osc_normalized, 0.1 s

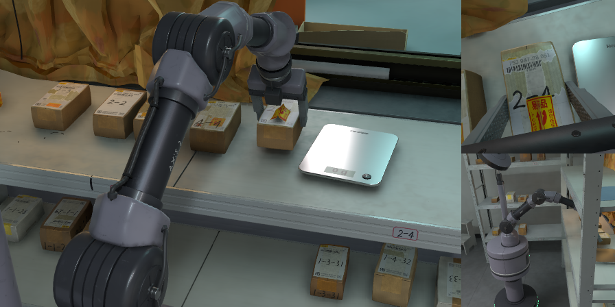R 716 -75 72, 46 0 -89, -1 -100 0, 83. Camera -587 -349 765, 83 25 -51, 28 -96 -2

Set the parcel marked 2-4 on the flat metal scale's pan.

[0.001, -0.001, 0.017, 0.000, 0.000, 0.000, -0.32]
